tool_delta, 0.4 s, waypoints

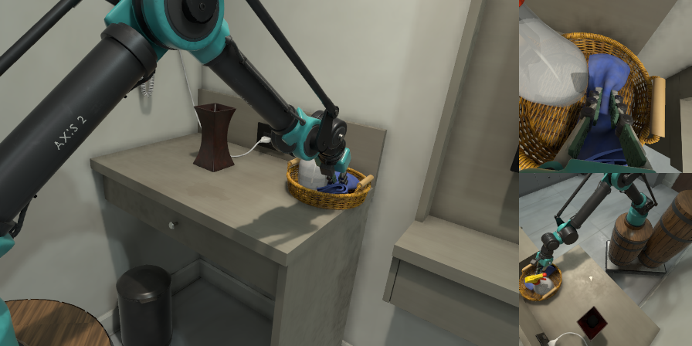R 258 418 987, 34 76 55, 85 0 -53, 14. Camera 462, 3 38 93, 100 -7 0

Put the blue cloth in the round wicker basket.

R501501499500500500529
